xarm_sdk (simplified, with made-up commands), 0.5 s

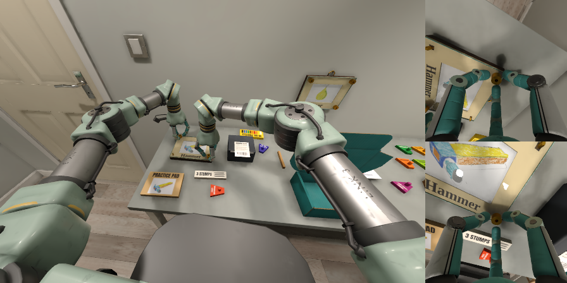R 538 111 43, 0 -1 -100, 2 -100 1, 26, tips 0 -21 146, 18 11 146, -18 11 146. L 651 291 42, 0 0 -100, 49 87 0, 27, tips 0 22 146, 18 -11 147, -19 -11 146. Base. Camera 110 17 524, 73 13 -67, 17 -98 0
right.set_servo_cartesian([537.6, 110.6, 43.0, 179.7, 0.0, 1.2])
right.set_gripper_position(157)
right.move_thumb(0.0, -20.8, 146.1)
right.move_index(18.3, 10.9, 146.4)
right.move_middle(-18.4, 10.8, 146.2)
left.set_servo_cartesian([650.6, 290.6, 42.0, 180.0, 0.1, 150.9])
left.set_gripper_position(160)
left.move_thumb(0.0, 21.6, 146.2)
left.move_index(18.2, -10.5, 146.5)
left.move_middle(-18.5, -10.7, 146.1)
base.move(0.0, 0.0, 0.0)

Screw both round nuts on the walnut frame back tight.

right.set_servo_cartesian([537.6, 110.5, 43.1, 179.8, 0.2, 76.4])
right.set_gripper_position(159)
right.move_thumb(0.0, -21.0, 146.1)
right.move_index(18.3, 11.0, 146.4)
right.move_middle(-18.5, 10.9, 146.2)
left.set_servo_cartesian([650.7, 289.9, 42.6, 180.0, 0.1, 226.0])
left.set_gripper_position(161)
left.move_thumb(0.0, 20.9, 146.2)
left.move_index(17.7, -9.9, 146.7)
left.move_middle(-18.4, -10.4, 146.4)
base.move(0.0, 0.2, 0.0)
